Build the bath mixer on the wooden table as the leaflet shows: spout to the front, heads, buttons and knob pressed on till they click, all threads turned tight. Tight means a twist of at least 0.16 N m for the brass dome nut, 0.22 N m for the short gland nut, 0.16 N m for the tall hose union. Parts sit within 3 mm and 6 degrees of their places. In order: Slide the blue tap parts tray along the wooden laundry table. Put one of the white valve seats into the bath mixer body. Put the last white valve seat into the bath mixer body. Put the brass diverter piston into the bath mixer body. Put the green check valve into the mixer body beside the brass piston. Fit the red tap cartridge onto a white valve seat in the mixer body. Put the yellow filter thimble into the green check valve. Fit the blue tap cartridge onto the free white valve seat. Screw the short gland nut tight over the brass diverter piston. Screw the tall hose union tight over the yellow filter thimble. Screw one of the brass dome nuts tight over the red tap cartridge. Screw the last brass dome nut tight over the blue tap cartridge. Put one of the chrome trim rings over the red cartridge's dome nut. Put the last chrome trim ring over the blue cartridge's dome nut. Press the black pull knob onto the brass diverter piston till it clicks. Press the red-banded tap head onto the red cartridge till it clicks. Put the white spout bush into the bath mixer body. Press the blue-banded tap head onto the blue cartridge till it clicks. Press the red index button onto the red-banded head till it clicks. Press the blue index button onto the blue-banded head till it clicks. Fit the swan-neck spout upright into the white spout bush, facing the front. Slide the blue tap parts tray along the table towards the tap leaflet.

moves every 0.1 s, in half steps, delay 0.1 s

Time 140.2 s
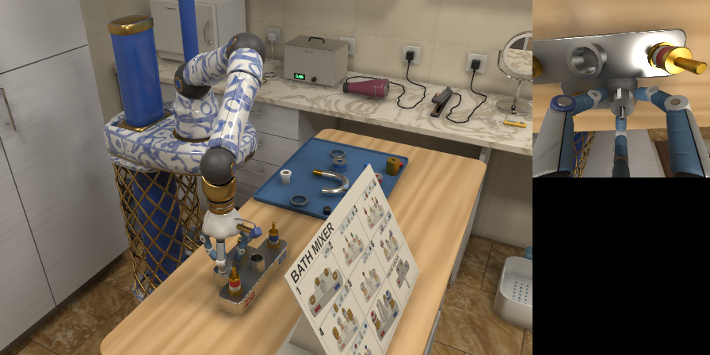C531 R472686469500600500416500445044t500470646i526515646m474515646e486586540

R500500500499392498500
R497498500500392500500
R497498500500394500500
R500498500502394499500
R500500500502392499500
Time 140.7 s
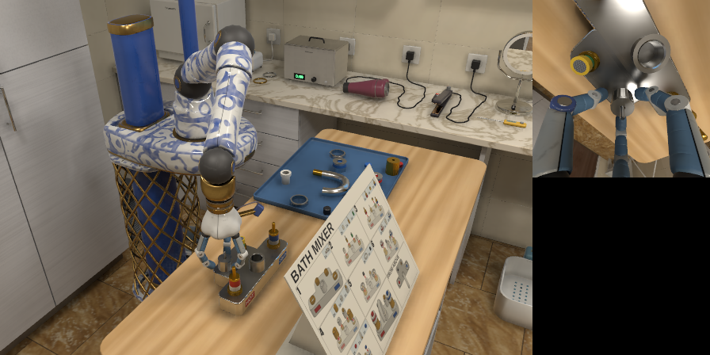C531 R472686469500600500500500400044t500470646i526515646m473515646e479581539

R499500498500392500500e476490496
R499500498500392500500
R500498500500402500500
R500498500500438500500
R500500500500478500500
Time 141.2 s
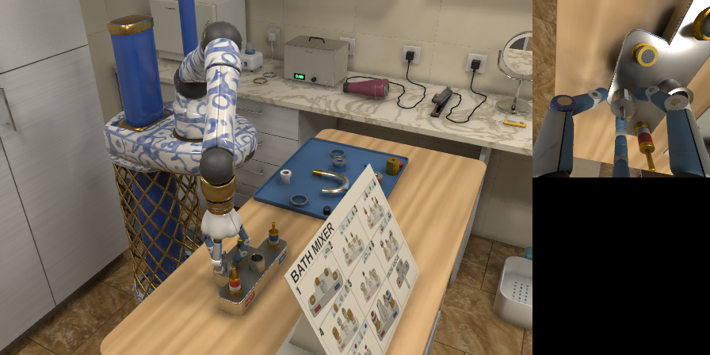C531 R472686469500600500581500441044t500470646i526515646m473515646e472578537

hold
hold
hold
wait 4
Rt500505500i496498500m504498500
R498500501500504500500t500511500i491495500m509495500
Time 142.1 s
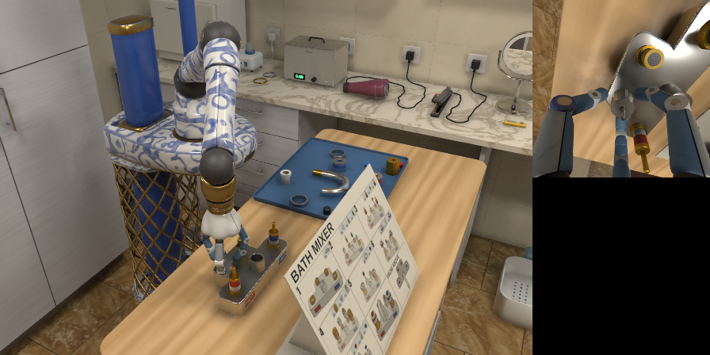C531 R472686469499600500583500444044t500470646i526515646m474515646e471578537

R498500501500506500500t500511500i490495500m510495500
R500500500500508500500t500503499i496498499m504498499
R500500500500514500500t500508495i486492493m513493493
R500500500500524500500t500517490i476486485m523487485
R501500502500556500500t500521488i471485481m528484481
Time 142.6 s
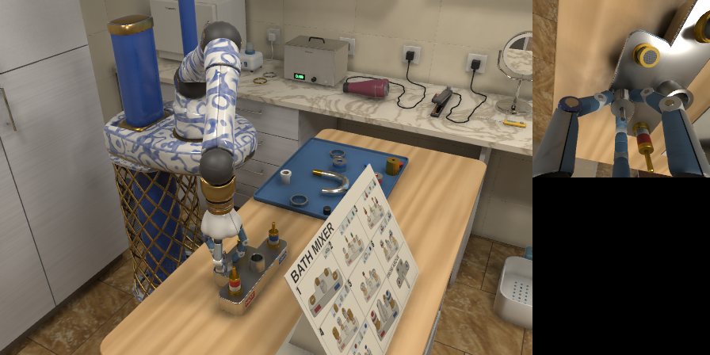C531 R472686469500600500577500436028t500479645i521511646m480512646e472578537

R500498503500592500500
R500498503500608500500t500521489i469486480m528483481
R501498502500612500500t500522488i467485479m529482480e536514510
R501498502501612502500
R500498500501612502500
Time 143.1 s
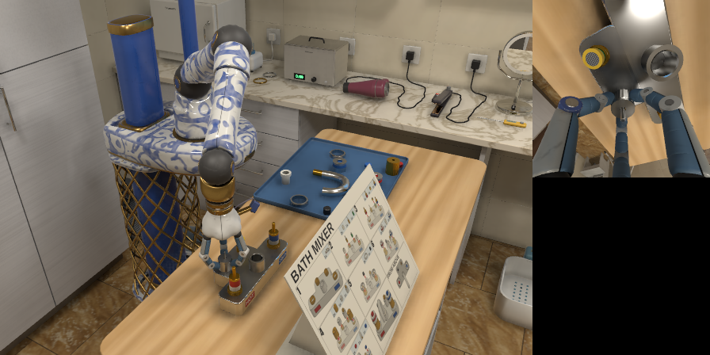C531 R472686469500600500501500400026t500481644i521510646m481512645e478581538

R500498500498610501500
R500498500498612501500
R500498500501612502500i467486478m528482480
R500498500501608502500
R498498501500586500500e523518507
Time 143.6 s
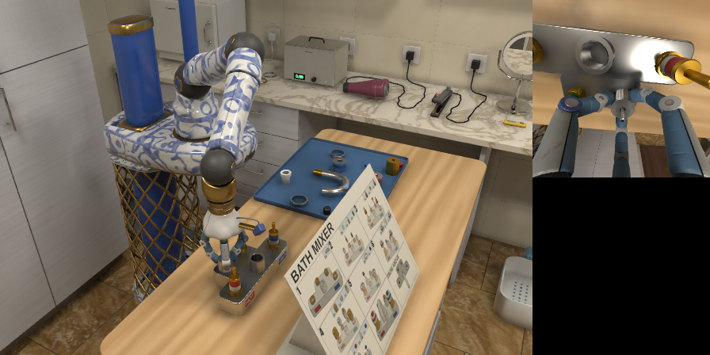C531 R473686469500600500415500448026t500480645i521510646m481511645e485585540

R497498500500566500500
R497498500500556500500i466487478m528481480
R497498500501552502500
R498498501501552502500
R498498501500554500500
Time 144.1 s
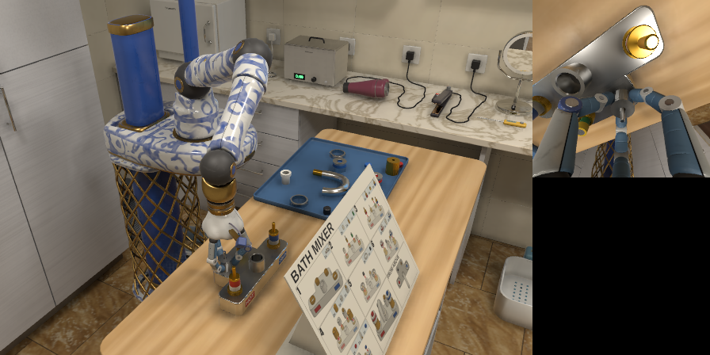C531 R473686469500600500400500504026t500480645i521509645m481511645e490589541

R497498503498552501500i465489478
R496498501500550500500
R497498500500540500500i463492478m525479480
R496498501500528500500
R496498501501520502500i462495478m524476480
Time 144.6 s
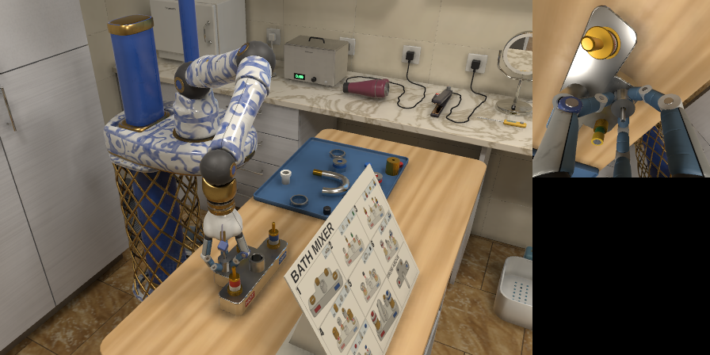C531 R473686469500600500410500544026t500481644i522506645m484514645e492591541

R496498501501518502500
R498500501500496500500t501521489i462496478m523475480
R498500501499490498500
Rt501521489i461497478m524474480
hold
